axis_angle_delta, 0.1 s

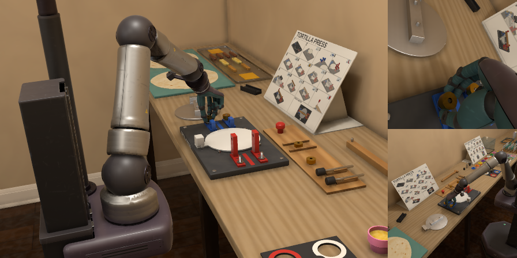R 408 486 50, 0 -1 -100, 73 68 -1, 23, tips 15 27 125, 24 65 125, 6 65 126, -10 40 66, -22 39 60. Base. Camera -16 -1067 682, 21 90 -39, 96 -26 -7

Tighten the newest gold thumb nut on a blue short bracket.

position: 0.0 0.0 0.1; rotation: 1.00 0.08 0.00 0.6; gripper: 0.6; thumb: 0.1 1.9 -0.6; index: -0.1 -0.8 -0.2; middle: 0.0 -0.7 -0.3; ring: 0.0 0.0 -0.2; little: 0.1 0.0 -0.2
base: 0.0 0.0 0.0
